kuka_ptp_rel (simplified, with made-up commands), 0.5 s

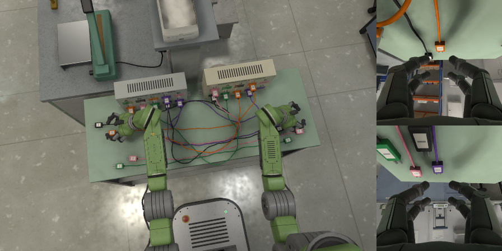R joints 5 -15 70 48 -10 -110 18, 523 -419 919, 9 -73 -68, 99 12 0, 37, tips 19 -26 147, 18 26 146, -18 26 146, -18 -26 146. L joints -2 5 59 36 -10 -112 25, 600 360 916, 12 72 -68, -99 16 0, 36, tips 19 26 147, 18 -27 146, -18 -26 146, -18 26 146. Torso joints 698. Base. Camera 280 91 2014, 25 -4 -97, -17 -99 0

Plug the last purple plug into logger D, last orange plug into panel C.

R: PTP_REL {A1 -0.12, A2 2.53, A3 -1.52, A4 -2.72, A5 0.30, A6 -1.94, A7 4.54}
L: PTP_REL {A1 -0.09, A2 2.68, A3 -1.95, A4 -2.43, A5 0.32, A6 -1.36, A7 3.82}
L: GRIP(36.4)
